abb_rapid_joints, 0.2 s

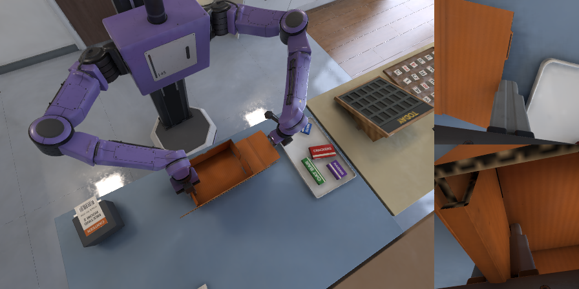R joints 104 44 61 104 -86 -71 88, 563 -187 19, 37 -3 -93, 4 100 -1, 13. L joints 108 38 57 83 -48 -84 61, 570 229 38, 0 0 -100, 4 100 0, 0. Torso joints 671. Base. Camera 703 -188 835, -30 23 -93, 53 85 4
T_ROB_R: MoveAbsJ [103.7,44.3,61.5,104.3,-86.4,-71.1,87.6], vmax, fine, tool0;
T_ROB_R: g_MoveTo 13.1;
T_ROB_L: MoveAbsJ [108.1,37.7,57.1,83.5,-47.9,-84.4,60.6], vmax, fine, tool0;
T_ROB_L: g_MoveTo 0.0;
Set_torso [670.7];
Set_base [0.0,0.0,0.0];

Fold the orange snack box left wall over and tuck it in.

T_ROB_R: MoveAbsJ [102.2,44.1,60.3,103.8,-90.8,-69.4,88.5], vmax, fine, tool0;
T_ROB_R: g_MoveTo 6.4;
T_ROB_L: MoveAbsJ [106.9,40.3,60.4,82.4,-43.3,-83.2,56.0], vmax, fine, tool0;
Set_torso [669.4];
Set_base [-0.2,0.0,0.0];
